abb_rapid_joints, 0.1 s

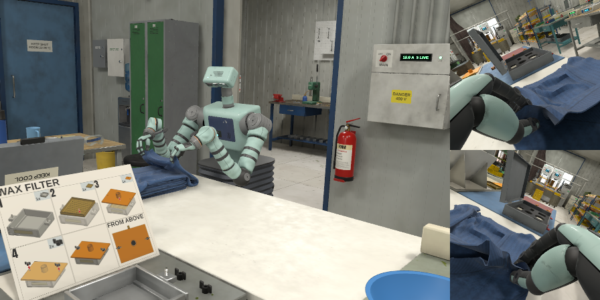R joints 44 14 -4 118 54 -105 66, 575 -104 940, 24 43 -87, 96 1 27, 1, tips 12 32 104, 16 45 105, 3 45 104. L joints 43 13 -2 119 53 -106 66, 572 114 940, 26 -42 -87, -96 -2 -27, 1, tips 14 -34 103, 19 -47 105, 3 -49 104. Torso joints 175. Base. Camera 1890 1623 1386, -73 -66 -19, -67 74 3
T_ROB_R: MoveAbsJ [43.8,13.8,-3.6,117.8,53.9,-104.5,66.1], vmax, fine, tool0;
T_ROB_R: g_MoveTo 0.6;
T_ROB_R: Set_thumb [12.2,31.9,103.7];
T_ROB_R: Set_index [16.2,45.2,104.8];
T_ROB_R: Set_middle [3.4,44.9,104.1];
T_ROB_L: MoveAbsJ [42.9,12.5,-1.7,119.1,53.4,-106.5,65.8], vmax, fine, tool0;
T_ROB_L: g_MoveTo 0.9;
T_ROB_L: Set_thumb [13.9,-34.4,102.9];
T_ROB_L: Set_index [18.8,-46.9,104.7];
T_ROB_L: Set_middle [3.0,-48.9,104.0];
Set_torso [175.1];
Set_base [0.0,0.0,0.0];

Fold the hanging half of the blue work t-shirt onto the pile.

T_ROB_R: MoveAbsJ [44.5,13.9,-3.4,117.0,54.6,-105.5,66.5], vmax, fine, tool0;
T_ROB_R: g_MoveTo 0.0;
T_ROB_R: Set_thumb [15.1,49.1,96.6];
T_ROB_R: Set_index [16.3,33.7,99.9];
T_ROB_R: Set_middle [3.4,41.2,102.2];
T_ROB_L: MoveAbsJ [43.5,12.5,-1.6,118.4,53.8,-107.1,66.1], vmax, fine, tool0;
T_ROB_L: g_MoveTo 0.0;
T_ROB_L: Set_thumb [15.1,-48.5,96.8];
T_ROB_L: Set_index [17.2,-35.5,99.8];
T_ROB_L: Set_middle [3.3,-45.2,102.3];
Set_base [0.1,0.0,0.0];
